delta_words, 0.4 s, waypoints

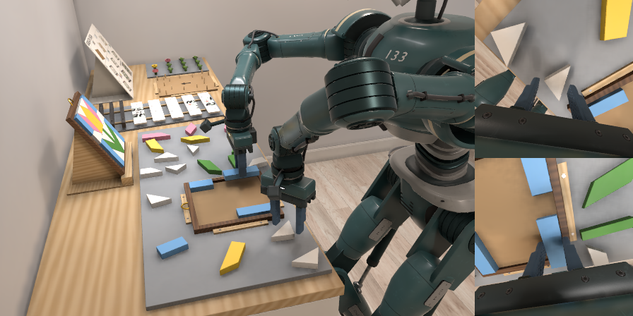R -23 585 1038, 0 100 1, -22 -1 98, 30. L 80 596 798, 0 100 0, -80 0 60, 50. Base. Camera 645, -3 47 88, 100 6 0

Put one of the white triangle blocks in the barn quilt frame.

R left 1 down 14 tipaway 0 close 30 L left 1 down 13 tipaway 0 close 40 B499500500
